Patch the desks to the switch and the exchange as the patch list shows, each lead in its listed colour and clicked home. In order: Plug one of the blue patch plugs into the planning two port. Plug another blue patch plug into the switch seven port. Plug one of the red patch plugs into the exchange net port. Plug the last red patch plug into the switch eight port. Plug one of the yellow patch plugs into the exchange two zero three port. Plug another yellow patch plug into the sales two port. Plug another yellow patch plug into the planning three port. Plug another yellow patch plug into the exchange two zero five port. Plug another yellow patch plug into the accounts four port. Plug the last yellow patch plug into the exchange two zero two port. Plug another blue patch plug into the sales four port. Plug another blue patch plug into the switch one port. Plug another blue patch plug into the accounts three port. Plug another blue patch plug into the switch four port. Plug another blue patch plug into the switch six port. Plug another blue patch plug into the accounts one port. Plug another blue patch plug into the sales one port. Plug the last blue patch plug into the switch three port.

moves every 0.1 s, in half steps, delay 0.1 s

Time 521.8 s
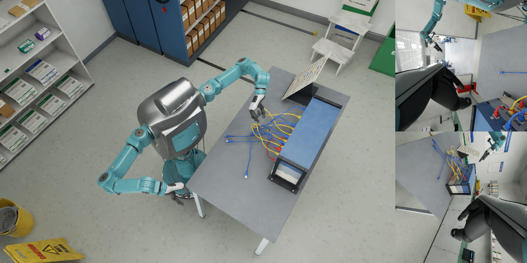C558 R456834358540576449579499561015t515526624i515568626m506544574e358828383 L561833474540576450578500562015t515474624i515432625m506456574e547828571

hold
L500470500
L500440500
L496418498
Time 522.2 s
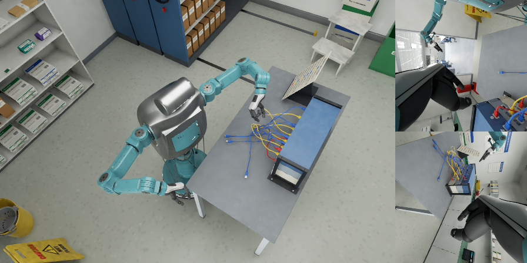C558 R456834358540576449579499561015t515526624i515568626m506544574e358828383 L561829474540576450578500562015t515474624i515432625m506456574e550828567

L493408495
L482400489500506500500
L470408485500516500500
L456452475503526501500
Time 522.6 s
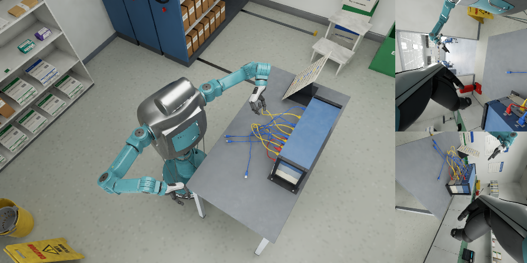C558 R456834358540576449579499561015t515526624i515568626m506544574e358828383 L559809472538576448580500559015t515474624i515432625m506456574e558824551

L443504468503534501500e508494470
L441550465501536502500e503512498
L445578465500536500500
L452594465501534502500
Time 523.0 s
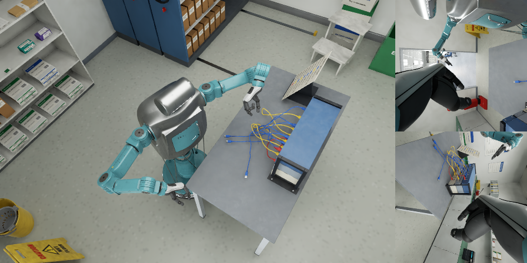C558 R455834358540576449579499561015t515526624i515568626m506544574e358828383 L546812465525577442592500539015t515474624i515432625m506456574e559825547

L458598467501532502500
L465600467501530502500
L469600467500530500500
L473602465500528500500
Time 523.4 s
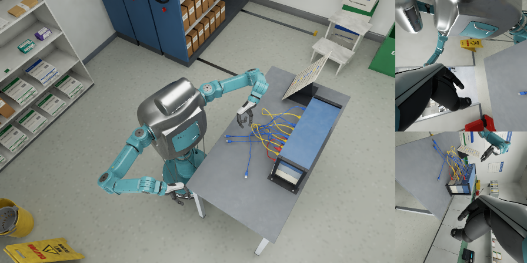C558 R455834358540576449579499561015t515526624i515568626m506544574e358828383 L537833458510578438599500516015t515474624i515432625m506456574e559832547

L476604466503524501500
L479606468503522501500e504530479
L484606468500522500500
L489606469500520500500
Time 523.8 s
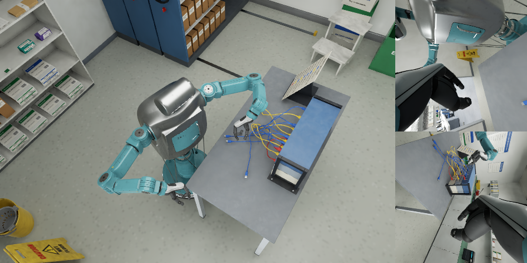C558 R456834358540576449579499561015t515526624i515568626m506544574e358828383 L532856450499579438600500498015t515474624i515432625m506456574e560839542

L494606469502518499500
L498606469502518499500
L503606468500516500500
L508608470500514500500e495540464
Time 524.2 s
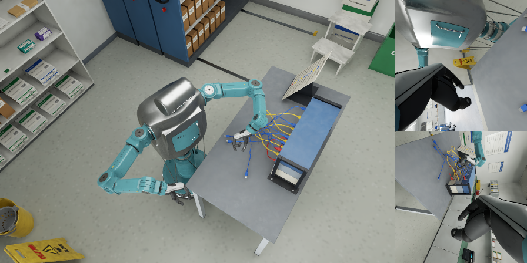C558 R456834358540576449579499561015t515526624i515568626m506544574e358828383 L530878444490579439599500484015t515474624i515432625m506456574e560849534

L514606471502512499500
L517602474502510499500
L520596475
L520586479499502498500
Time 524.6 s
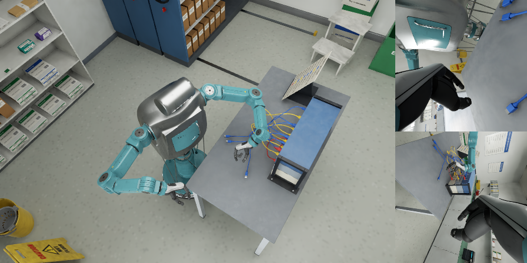C558 R456834358540576449579499561015t515526624i515568626m506544574e358828383 L533901438484579441597501475015t515474624i515432625m506456574e558858526

L520576482
L519566485
L516554488
L509530492
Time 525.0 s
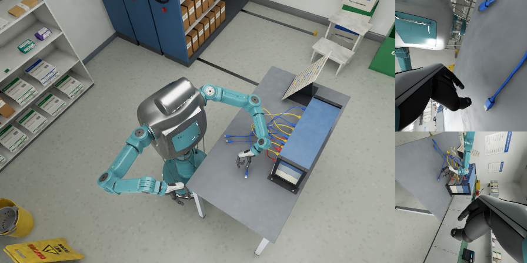C558 R456834358540576449579499561015t515526624i515568626m506544574e358828383 L537916434484579441597500475015t515474624i515432625m506456574e555865520

hold
L500500500
hold
hold
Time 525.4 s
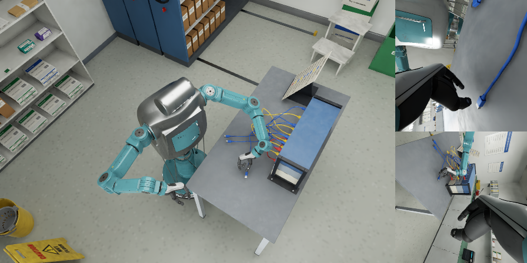C558 R456834358540576449579499561015t515526624i515568626m506544574e358828383 L538919433485579441597500475015t515474624i515432625m506456574e555865520

hold
L510506494498502489500e504490495
L521512488495502480500
L520516486494500478500
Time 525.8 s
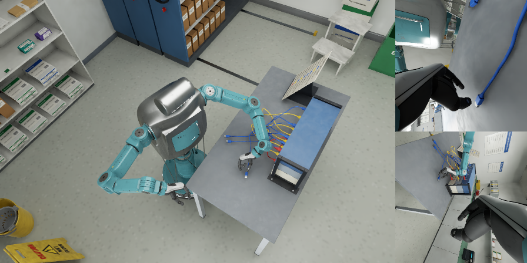C558 R456834358540576449579499561015t515526624i515568626m506544574e358828383 L541920432490579440596493474015t515474624i515432625m506456574e556864519

L511520491497500483500
L509522495
L508524498
L505524497
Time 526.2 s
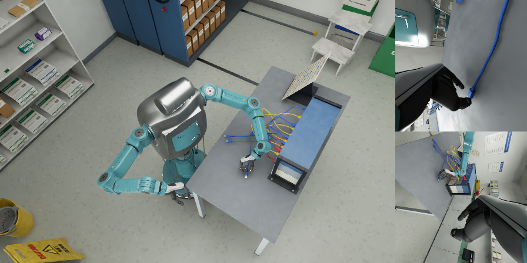C558 R456834358540576449579499561015t515526624i515568626m506544574e358828383 L543925431496579439596485474015t515474624i515432625m506456574e555865518

L503520498
L502512499
hold
hold
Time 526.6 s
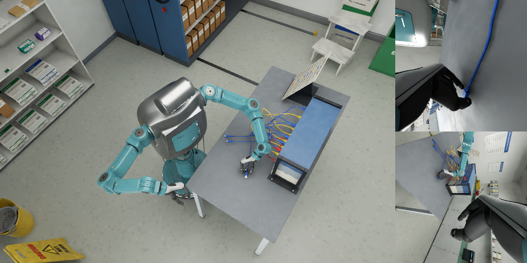C558 R455834358540576449579499561015t515526624i515568626m506544574e358828383 L543927430496579438596486474015t515474624i515432625m506456574e554866517

Li500501500
Lt500497500i500503500
L502504499499500498500t500495500i500505500
Li501505500
Lt500495500i501506500
Lt500496500i501506500
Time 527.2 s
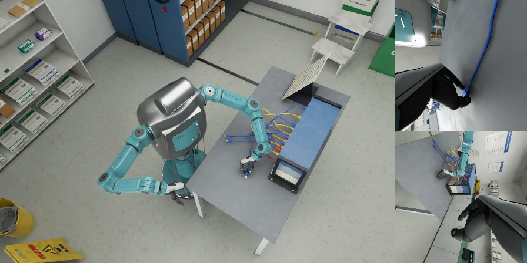C558 R455834358540576449579499561015t515526624i515568626m506544574e358828383 L543927430496578438596485474009t515470624i515435626m506456574e554866517

Lt500496500i501506500
Lt500496500i501507500
Lt500496500i501507500
Lt500495498i501508497
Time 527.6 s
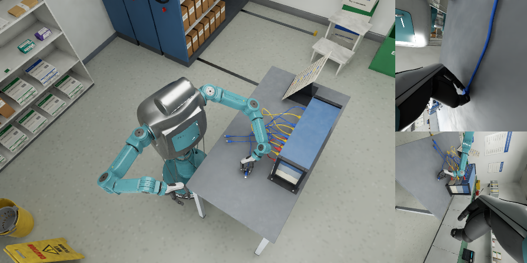C558 R455834358540576449579499561015t515526624i515568626m506544574e358828383 L543927430496578438596485474004t515466625i515439627m506456574e554866517

Lt501484494i503518493m500500497
Lt503474489i505526487
Lt503472488i505527487m500500497
Lt503472488i505528487m500500497
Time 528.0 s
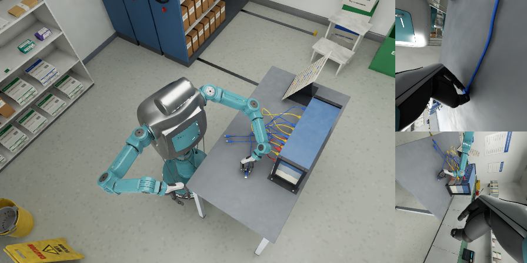C558 R455834358540576449579499561015t515526624i515568626m506544574e358828383 L543927430496578438596485474002t515465624i516442625m506456572e554866517

L501504502i505527487m500500497
L501506502m500500497
Lt504472488m500500497
hold
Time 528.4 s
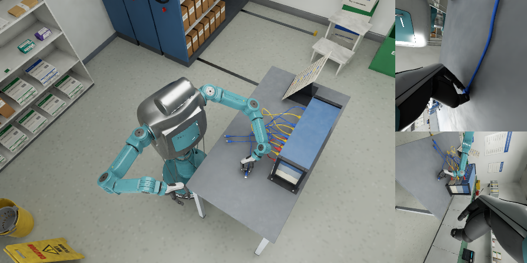C558 R455834358540576449579499561015t515526624i515568626m506544574e358828383 L543927430496578438596485475001t515465624i516442625m507456568e554866517

Lm500500497
hold
Lm500500497
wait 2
L499480503503500501500
L497454506m500499499
